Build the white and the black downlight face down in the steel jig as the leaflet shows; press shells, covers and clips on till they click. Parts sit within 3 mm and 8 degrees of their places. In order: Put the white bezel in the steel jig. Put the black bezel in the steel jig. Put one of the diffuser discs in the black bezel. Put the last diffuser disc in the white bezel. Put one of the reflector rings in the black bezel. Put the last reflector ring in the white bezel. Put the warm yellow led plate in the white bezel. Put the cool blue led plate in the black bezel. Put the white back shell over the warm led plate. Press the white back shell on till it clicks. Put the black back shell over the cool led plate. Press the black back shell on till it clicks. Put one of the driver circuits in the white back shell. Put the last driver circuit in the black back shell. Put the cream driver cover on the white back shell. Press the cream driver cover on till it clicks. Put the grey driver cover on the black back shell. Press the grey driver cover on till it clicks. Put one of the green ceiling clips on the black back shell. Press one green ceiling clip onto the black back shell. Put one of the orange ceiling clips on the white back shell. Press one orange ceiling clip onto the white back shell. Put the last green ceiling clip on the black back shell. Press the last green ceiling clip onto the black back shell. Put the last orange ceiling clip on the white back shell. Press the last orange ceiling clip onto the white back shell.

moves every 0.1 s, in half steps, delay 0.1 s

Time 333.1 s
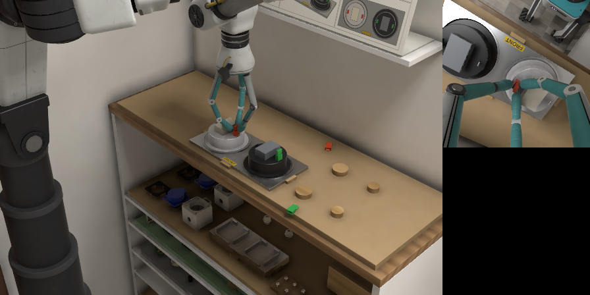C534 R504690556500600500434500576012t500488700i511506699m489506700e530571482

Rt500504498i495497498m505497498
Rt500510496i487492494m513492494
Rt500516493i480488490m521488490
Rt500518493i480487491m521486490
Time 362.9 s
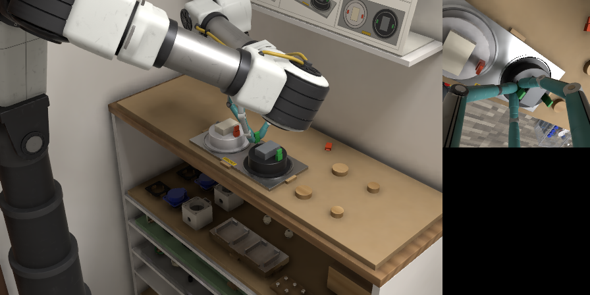C534 R514690544518596481569474432006t500495697i512504699m490501698e522623469

R497514499
R497516499
hold
hold
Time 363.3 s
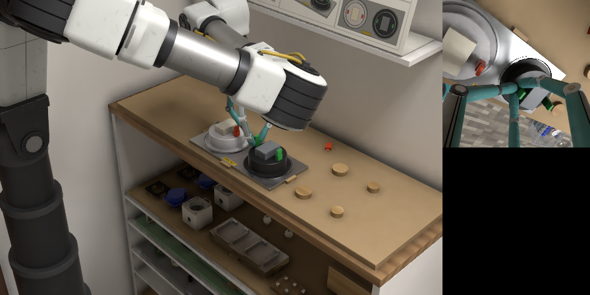C534 R514693544519596479571472435006t500495697i512504699m490501698e521624470

hold
hold
Rt500499500i491499497m509500497
Rt500495501i496501499m503503499
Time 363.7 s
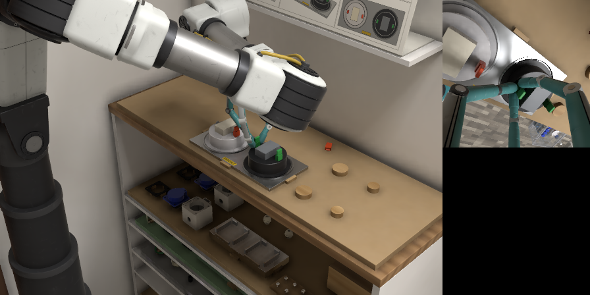C534 R514694544519596479571472435006t500495697i512503699m490501698e521624470

R498500501t500490503i501504501m497506501
Rt500490503i502505501m495507502
hold
Ri502503500m497503500
